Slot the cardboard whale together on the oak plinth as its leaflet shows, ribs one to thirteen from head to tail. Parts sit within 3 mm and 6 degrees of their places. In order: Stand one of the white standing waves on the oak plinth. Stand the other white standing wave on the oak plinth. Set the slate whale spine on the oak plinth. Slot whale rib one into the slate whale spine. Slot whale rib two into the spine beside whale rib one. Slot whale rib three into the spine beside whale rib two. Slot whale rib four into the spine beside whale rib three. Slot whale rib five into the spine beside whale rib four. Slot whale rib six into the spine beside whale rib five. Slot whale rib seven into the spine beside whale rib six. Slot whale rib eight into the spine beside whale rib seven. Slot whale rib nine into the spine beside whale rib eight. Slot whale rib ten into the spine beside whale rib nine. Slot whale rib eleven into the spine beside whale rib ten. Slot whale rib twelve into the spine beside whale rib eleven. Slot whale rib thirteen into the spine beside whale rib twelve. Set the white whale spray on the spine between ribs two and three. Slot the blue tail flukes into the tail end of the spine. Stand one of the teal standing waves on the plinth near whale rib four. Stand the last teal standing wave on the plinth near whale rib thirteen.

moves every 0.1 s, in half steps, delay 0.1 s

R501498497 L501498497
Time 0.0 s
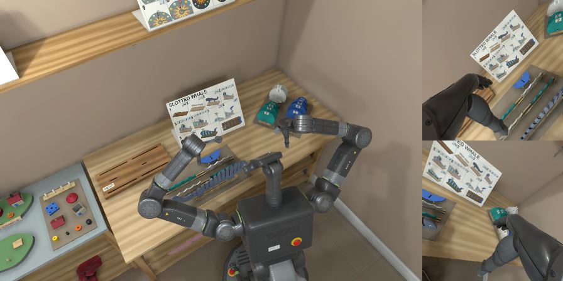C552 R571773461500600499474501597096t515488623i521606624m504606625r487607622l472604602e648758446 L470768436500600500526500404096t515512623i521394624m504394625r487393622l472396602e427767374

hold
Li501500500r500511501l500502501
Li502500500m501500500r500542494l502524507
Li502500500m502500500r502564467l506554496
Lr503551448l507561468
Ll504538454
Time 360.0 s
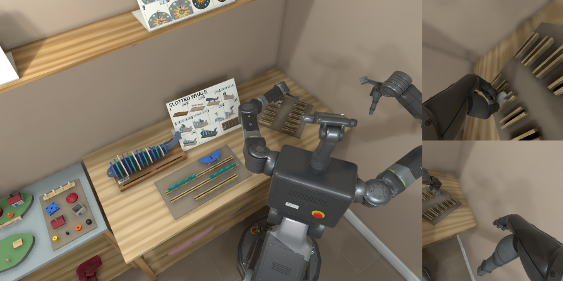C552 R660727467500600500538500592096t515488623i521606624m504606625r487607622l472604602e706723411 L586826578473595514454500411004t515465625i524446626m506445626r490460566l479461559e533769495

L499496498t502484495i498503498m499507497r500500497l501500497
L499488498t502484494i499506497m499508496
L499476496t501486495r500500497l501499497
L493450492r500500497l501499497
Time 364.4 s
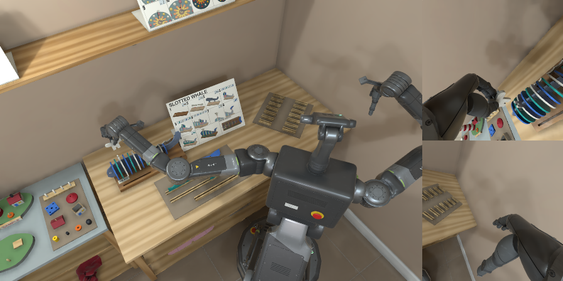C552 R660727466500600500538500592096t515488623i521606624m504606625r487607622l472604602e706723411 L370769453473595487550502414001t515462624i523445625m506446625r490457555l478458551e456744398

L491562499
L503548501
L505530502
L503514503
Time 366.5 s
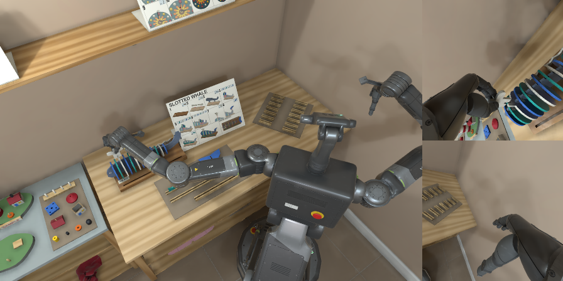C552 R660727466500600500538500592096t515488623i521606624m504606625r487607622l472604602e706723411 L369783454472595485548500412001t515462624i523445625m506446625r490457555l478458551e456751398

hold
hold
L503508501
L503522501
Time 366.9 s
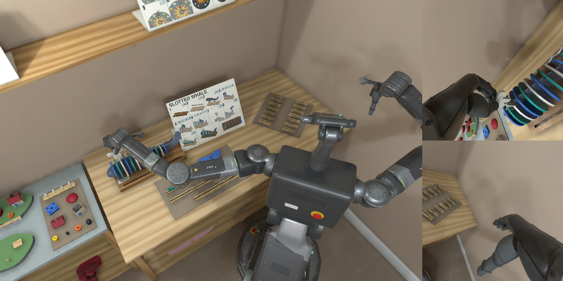C552 R660727466500600500538500592096t515488623i521606624m504606625r487607622l472604602e706723411 L369784454472595485548500412001t514462624i523445625m506446626r490457555l478458551e456752398

L503526501
L504518500
L504508500
hold
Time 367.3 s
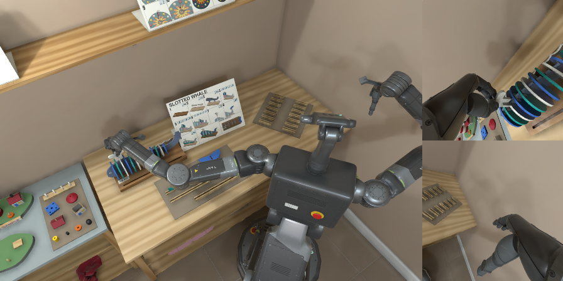C552 R660727466500600500538500592096t515488623i521606624m504606625r487607622l472604602e706723411 L369789454472595485548500412001t514462624i523445625m506446626r490457555l478458551e456754397

hold
hold
L503494501t500494498i500503499m500504498
L503492501t501500500i500501500m500501500
L504488500t500501500i500499500m500499500
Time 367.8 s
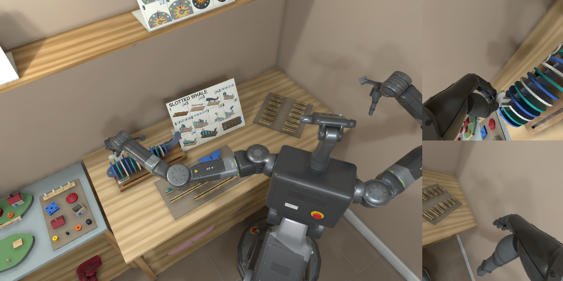C552 R660727466500600500538500592096t515488623i521606624m504606625r487607622l472604602e706723411 L369789454472595485548500412003t515463625i524445625m506446626r490457555l478458551e456754397

L504486500t500501500i500498500m500498500
L503480501t500501500i500497500m500497500
L503472501t500502500i500497500m500497500
L503462501t500506500i500493500m500492500r500502504l500501503
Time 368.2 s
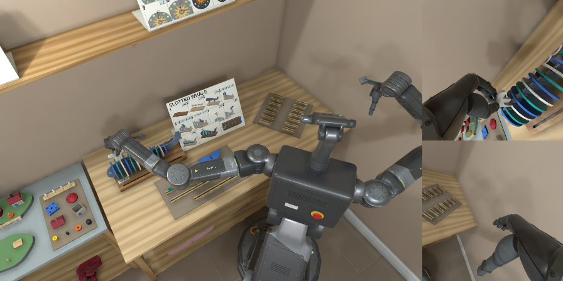C552 R660727466500600500538500592096t515488623i521606624m504606625r487607622l472604602e706723411 L369786454472595485548500412007t515465625i524442625m506443626r490457555l478458551e456752397

L505456502i500495500
L508452505r500502507l501502506
L521450509i500499500r500500504l500501503
L550444524r500500503
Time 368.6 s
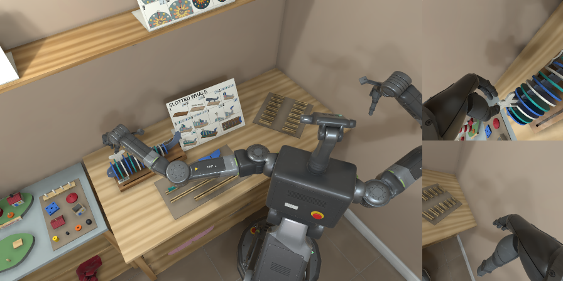C552 R660727466500600500538500592096t515488623i521606624m504606625r487607622l472604602e706723411 L371777454472595485548500412018t515470625i524437625m506436626r490459562l478460556e456748397

L585440538503502501500r500500502l500500502
L614448552503504501500m501500499r500500502
L629464557502504499500r500500502
L635480562502504499500r500500502l501500502
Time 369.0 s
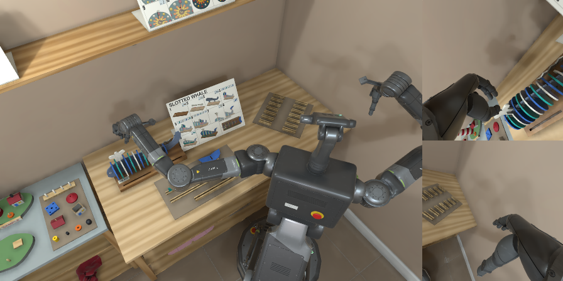C552 R660727466500600500538500592096t515488623i521606624m504606625r487607622l472604602e706723411 L390767463471595487546502411019t515470625i524436625m506436625r490459564l478460558e458745389

L636488564504504499500
L636492564504504499500r500501501
L636494564504504499500
L633494562
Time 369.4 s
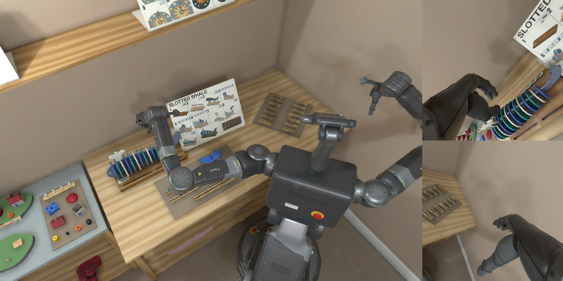C552 R660727466500600500538500592096t515488623i521606624m504606625r487607622l472604602e706723411 L416766475470595490544504410019t515470625i524436625m507436625r490460566l479460559e460743386

L623494558501504497500
L596496544501504497500
L567498530
L534498517
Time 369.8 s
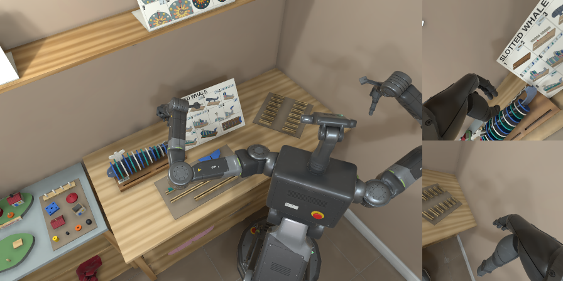C552 R660727466500600500538500592096t515488623i521606624m504606625r487607622l472604602e706723411 L435765484471595491542505409019t515470625i524436625m507436625r490460566l479460559e458740391

hold
L503498501
hold
hold
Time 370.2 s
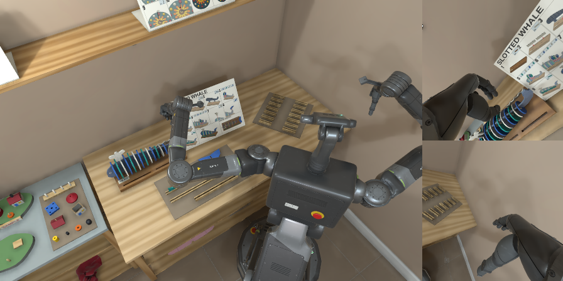C552 R660727466500600500538500592096t515488623i521606624m504606625r487607622l472604602e706723411 L437765485471595491542504409019t515470625i524436625m507436625r490460566l479460559e458740392

R504494500 L503492501e502486493
R502480499e497482499 L502478499e506452489
R502462499e495468498 L502460499502500499500e508422486
R502448499e493456498 L502446499e508406486
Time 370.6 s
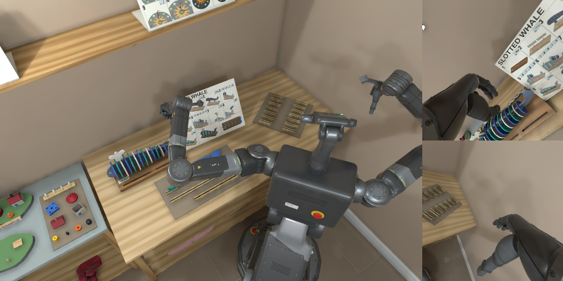C552 R660723466500600500538500592096t515488623i521606624m504606625r487607622l472604602e706720410 L437762485471595492542505409019t515470625i524436625m507436625r490460566l479460559e459732390

R504446500e493452498 L503444501e507406491
R503452503500500500500e493456498 L503448501e507412495
R504462505e497462499 L506458504499500503500e506420498
R504478505e501474497 L504474505e506432498
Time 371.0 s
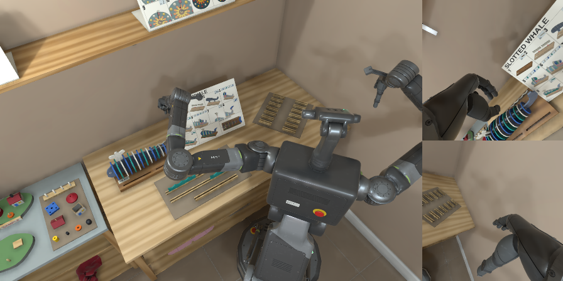C552 R660714466500600500538500592096t515488623i521606624m504606625r487607622l472604602e705713410 L437753485472596492542505409019t515470625i524436625m507436625r490460566l479460559e460718389

Le504458500
L503498501
hold
R503498501
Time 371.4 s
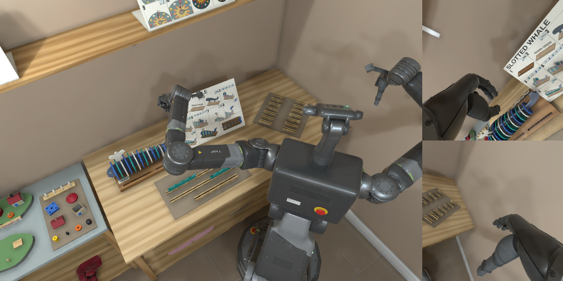C552 R660712466500600500538500592096t515488623i521606624m504606625r487607622l472604602e705710410 L437751485471595492542505409019t515470625i524436625m507436625r490460566l479460559e461709389

hold
B499501500
B495504503
B488510508
B479517514
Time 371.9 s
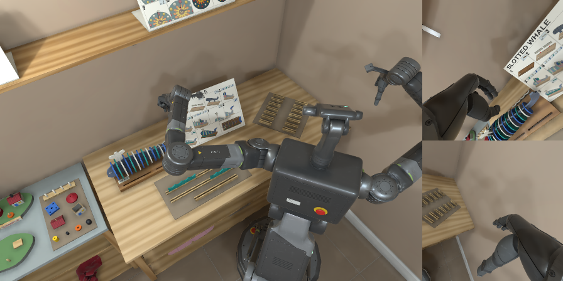C552 R659713466500600500538500593096t515488623i521606624m504606625r487607622l472604602e702710410 L436750484470595491543505410019t515470625i524436625m507436625r490460566l479460559e458709386

B470524520
B462530525
B456535528
B451538531
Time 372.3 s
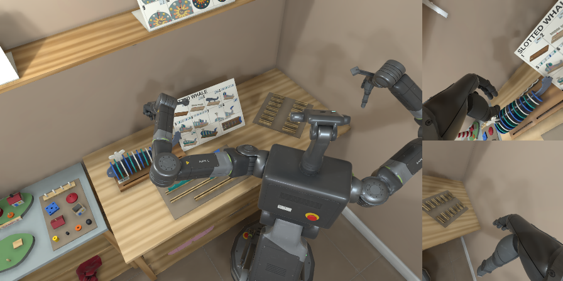C552 R638712462500600500532500595096t515488623i521606624m504606625r487607622l472604602e683710408 L415751466471595489548505413019t515470625i524436625m507436625r490460566l479460559e442709367

B448540533
B447542534
B447542535
B447541535
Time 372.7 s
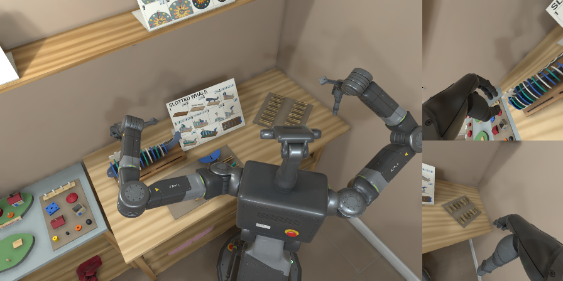C552 R606712452500600500522500597096t515488623i521606624m504606625r487607622l472604602e656710403 L383751434472595487557505418019t515470625i524436625m507436625r490460566l479460559e420709339

B450539532
L507494502500500500500 B453537530
B460532526
B466527522
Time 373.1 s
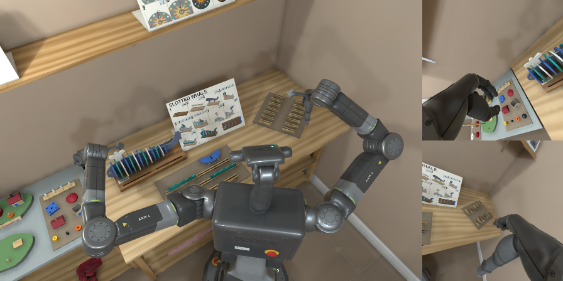C552 R576712440500600500513500599096t515488623i521606624m504606625r487607622l472604602e633710396 L356751401474595485564505423019t515470625i524436625m507436625r490460566l479460559e404709311

B474521517
B482514512
B491507506
hold
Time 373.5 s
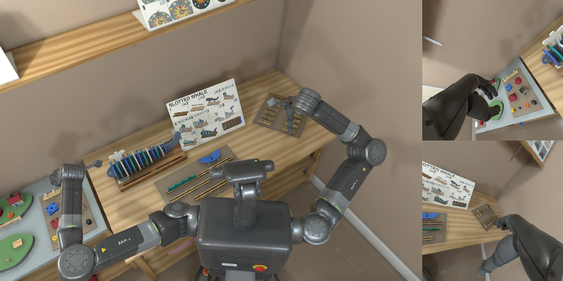C552 R563712433500600500509500600096t515488623i521606624m504606625r487607622l472604602e624710393 L345751384475595483568505426019t515470625i524436625m507436625r490460566l479460559e397709300

hold
hold
hold
hold
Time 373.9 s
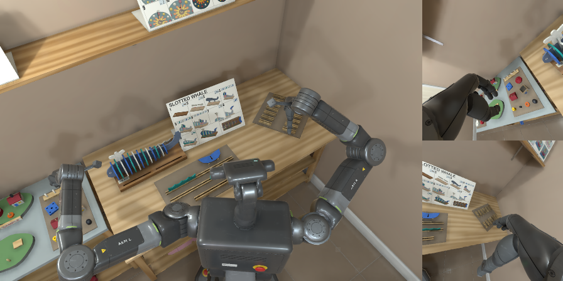C552 R564713434500600500509500600096t515488623i521606624m504606625r487607622l472604602e623710393 L346750385475595483567505426019t515470625i524436625m507436625r490460566l479460559e397709300

hold
L503498501
hold
hold
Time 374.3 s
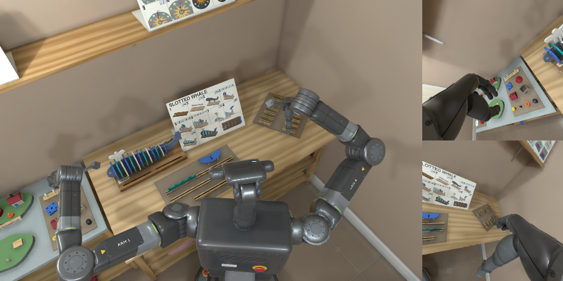C552 R563712433500600500509500600096t515488623i521606624m504606625r487607622l472604602e623710393 L345751384475595483568505427019t515470625i524436625m507436625r490460566l479460559e397709299

hold
L503500503
L513506512
L530516527
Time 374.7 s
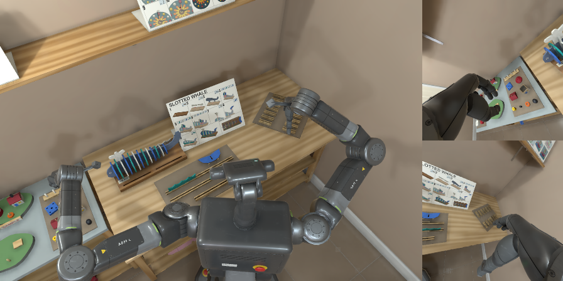C552 R563712433500600500509500600096t515488623i521606624m504606625r487607622l472604602e623710393 L345751384475595483568505427019t515470625i524436625m507436625r490460566l479460559e397709300

L553530548501502502500
L573544568503504501500
L587554580
L592558584502502499500
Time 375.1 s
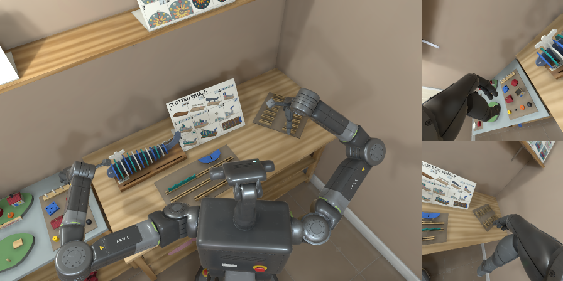C552 R563712433500600500509500600096t515488623i521606624m504606625r487607622l472604602e623710393 L356758394474595485566506425019t515470625i524436625m507436625r490460566l479460559e393709307

L596560587503504501500
L596560587
L598560587503504501500
L598558587
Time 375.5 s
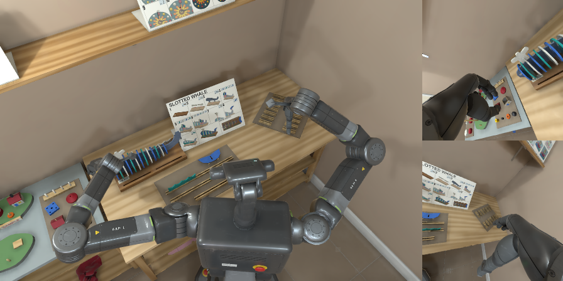C552 R563712434500600500509500600096t515488623i521606624m504606625r487607622l472604602e623710393 L374770411473595486565507424019t515470625i524436625m507436625r490460566l479460559e383715326

L596558587502504499500
L596560587502504499500
L595562586503504501500
L597560585503504501500
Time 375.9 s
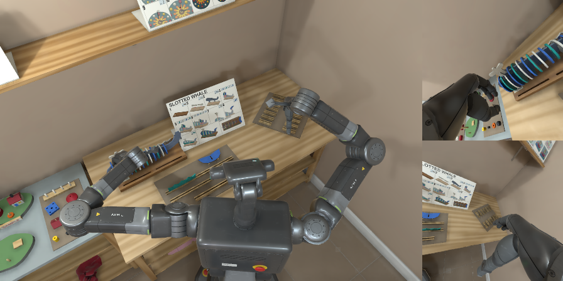C552 R563712434500600500509500600096t515488623i521606624m504606625r487607622l472604602e623710393 L393782428473596488563508423019t515470625i524436625m507436625r490460566l479460559e379732351

L597560585503504501500
L597560585503504501500e545600622
L597560585503504501500
L597558585503504501500
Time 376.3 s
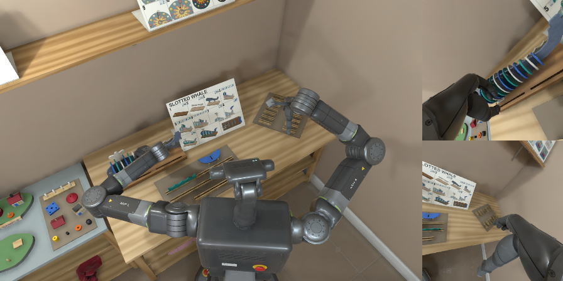C552 R563712434500600500509500600096t515488623i521606624m504606625r487607622l472604602e623710393 L411795445472596490561510422019t515470625i524436625m507436625r490460566l479460559e387753376

L594560584503504501500
L594560584503504501500
L594560584504504500500
L594560582504504500500e589542575
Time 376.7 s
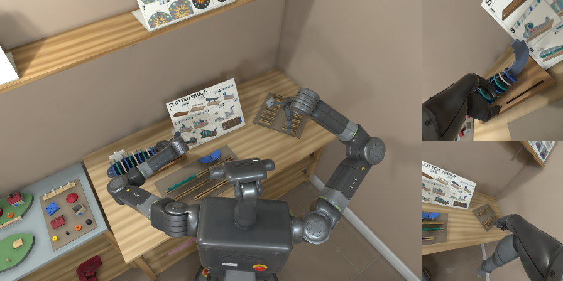C552 R563712434500600500509500600096t515488623i521606624m504606625r487607622l472604602e623710393 L430807462472596492559511420019t515470625i524436625m507436625r490460566l479460559e403767394

L594562582504504500500
L591564581504504500500
L584570575504504500500
L571572563
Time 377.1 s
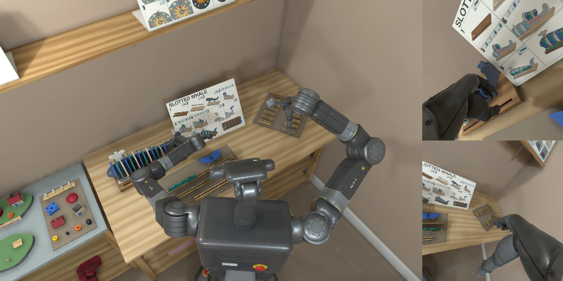C552 R564712434500600500509500600096t515488623i521606624m504606625r487607622l472604602e623710393 L446818477471596494558512419019t515470625i524436625m507436625r490460566l479460559e418772404

L542570537
L517562515
L498548501
L497532497
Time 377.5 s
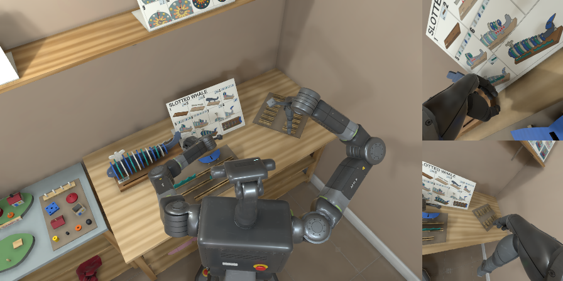C552 R564712434500600500509500600096t515488623i521606624m504606625r487607622l472604602e623710393 L456833486471595495557513419019t515470625i524436625m507436625r490460566l479460559e432778408

L497516497
hold
hold
hold
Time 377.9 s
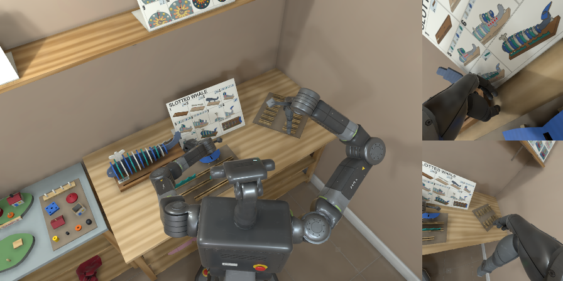C552 R564712434500600500509500600096t515488623i521606624m504606625r487607622l472604602e623710393 L456837486471596495557513419019t515470625i524436625m507436625r490460566l479460559e433779408

hold
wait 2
L499498496
hold
L499498496
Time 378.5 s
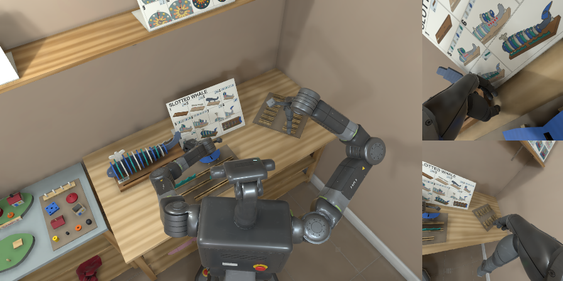C552 R564712434500600500509500600096t515488623i521606624m504606625r487607622l472604602e623710393 L455837486471596496557513419019t515470625i524436625m507436625r490460566l479460559e432779408

hold
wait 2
L496498495
L491498493
L488498492e487494499
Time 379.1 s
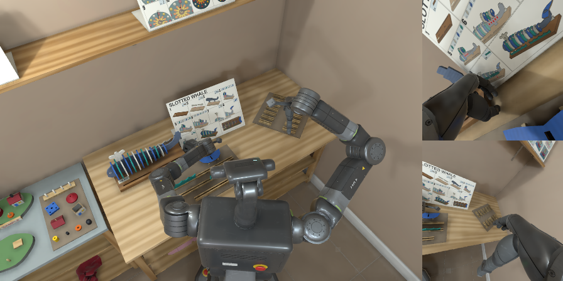C552 R564712434500600500509500600096t515488623i521606624m504606625r487607622l472604602e623710393 L455837485471596496557513419019t515470625i524436625m507436625r490460566l479460559e431780407

L488498492
L489496494
L489498494
L488498492
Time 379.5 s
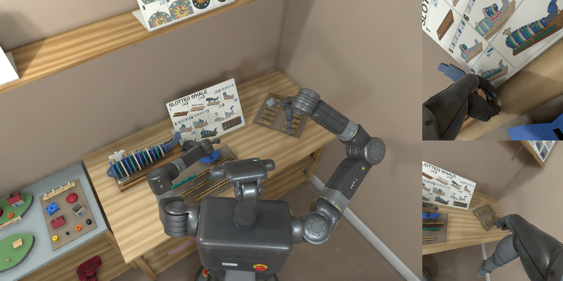C552 R564712434500600500509500600096t515488623i521606624m504606625r487607622l472604602e623710393 L452837484471596496557514419019t515470625i524436625m507436625r490460566l479460559e429779407

L488498492
L488498492
L484498491
L480498488m499501501
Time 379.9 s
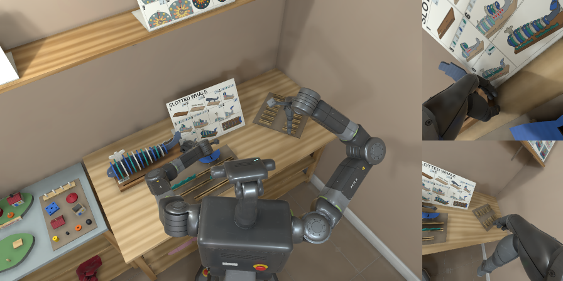C552 R564713434500600500509500600096t515488623i521606624m504606625r487607622l472604602e623710393 L452837483472596496556513418019t515470625i524436625m507436625r490460566l479460559e427779406

L479498489m498500501
L477498490
L477500490
L477500490
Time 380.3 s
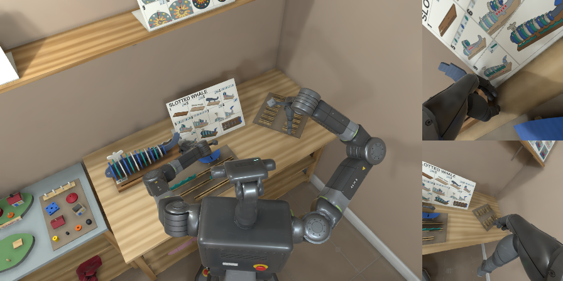C552 R564712434500600500509500600096t515488623i521606624m504606625r487607622l472604602e623710393 L449836482472596496556513418018t515470625i524436625m506438625r490460566l479460559e425779404

L477500490m499497501
L476500492
L476500492m499496502
L477500490m499495502
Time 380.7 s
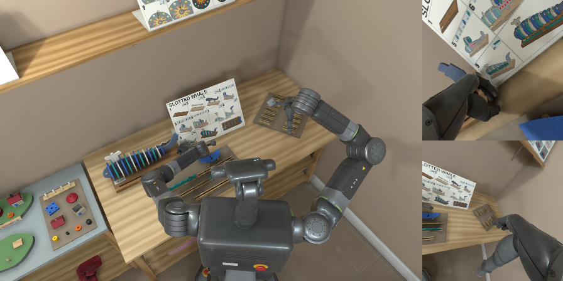C552 R564712434500600500509500600096t515488623i521606624m504606625r487607622l472604602e623710393 L447836481472596496556513418017t515470625i524436625m506439624r490460566l479460559e423779403

L477500490m499494502
L477500490
L475500490m500494502
L475500490m500493502
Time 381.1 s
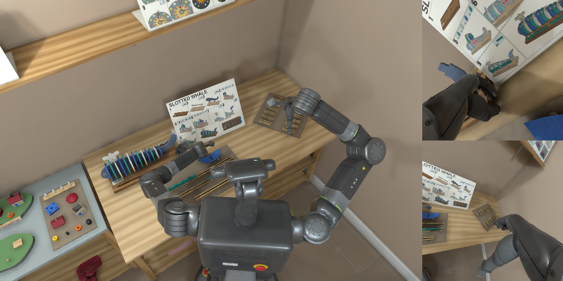C552 R564712434500600500509500600096t515488623i521606624m504606625r487607622l472604602e623710393 L445836480472596496556513418018t515470625i524436625m506438624r490460566l479460559e421778402

L477500492
L478500493m499493503
L483500494
hold
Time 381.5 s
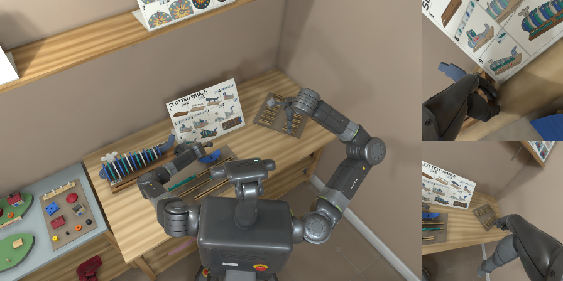C552 R564712434500600500509500600096t515488623i521606624m504606625r487607622l472604602e623710393 L443836479472596496556513418019t515470625i524436625m506436625r490460566l479460559e419778401

L488500496
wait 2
L485500495
L483500494m500495502
L483500494
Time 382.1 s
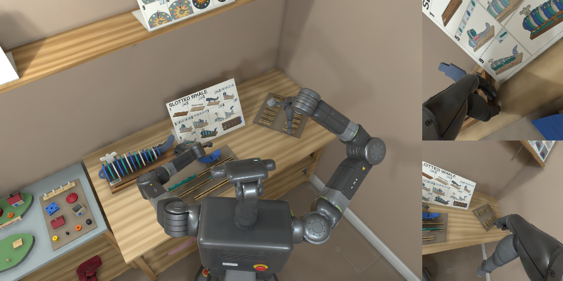C552 R564712434500600500509500600096t515488623i521606624m504606625r487607622l472604602e623710393 L442836479472596496556513418019t515470625i524436625m506436626r490460566l479460559e419778401

L483500494
hold
L490500497
L500496500m499496501
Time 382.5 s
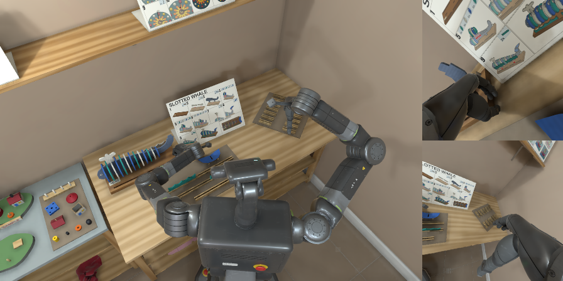C552 R564712434500600500509500600096t515488623i521606624m504606625r487607622l472604602e623710393 L441836478472596496556513419019t515470625i524436625m507435626r490460566l479460559e418778400

L510490503
L520472503
L528452500
L532438494m500503499e502478516
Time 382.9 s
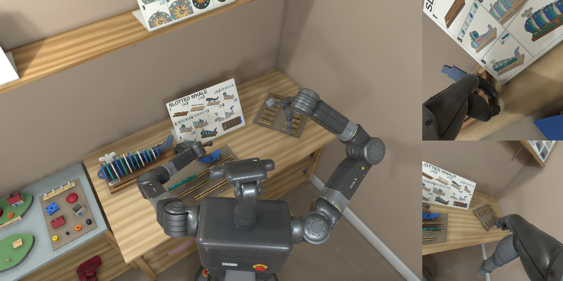C552 R563712434500600500509500600096t515488623i521606624m504606625r487607622l472604602e623710393 L444832479471596496557513419021t515470625i524436625m506432627r490460566l479460559e420777402

L528438489m501504499
L518456491
hold
hold
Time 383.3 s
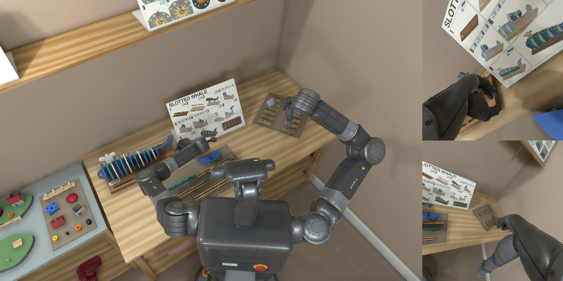C552 R564712434500600500509500600096t515488623i521606624m504606625r487607622l472604602e623710393 L448823477471596496557514419019t515470625i524436625m507435626r490460566l479460559e419774404

hold
hold
L514496497501502497500t500502500i500498500m500498500
L529496497502502493500t500508500i500492500m500493500
